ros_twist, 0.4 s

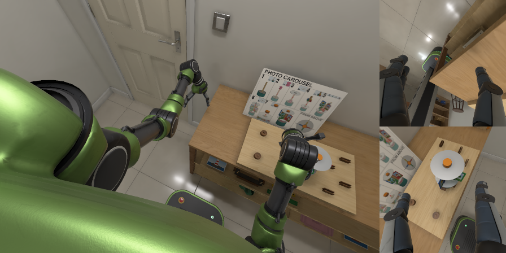R 495 -265 271, 33 -55 -77, -86 -51 0, 126, tips 0 -75 146, 12 73 149, -12 74 146. L 638 251 98, -30 -2 -95, 53 -84 -15, 126, tips 0 75 145, 12 -74 147, -12 -74 147. Base. Camera 93 29 870, 44 22 -87, 44 -90 0

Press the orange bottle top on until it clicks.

finished: true
